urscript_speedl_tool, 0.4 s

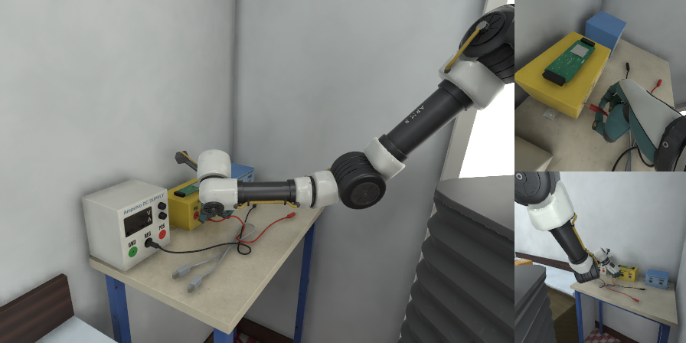R -120 412 753, -34 94 5, 42 10 90, 1, tips 18 34 106, 19 56 108, 7 45 63, -10 43 56, -22 42 51. Camera 442, 1 33 94, 100 -4 0

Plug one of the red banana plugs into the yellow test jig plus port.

speedl(in_tool([0.005, 0.001, 0.001, 0.00, 0.00, 0.00]), a=5)
rq_move(255)
set_thumb([0.001, 0.003, 0.000])
set_index([0.001, -0.005, -0.002])
set_middle([0.000, 0.000, 0.000])
set_ring([0.000, 0.000, 0.000])
set_little([0.000, 0.000, 0.000])
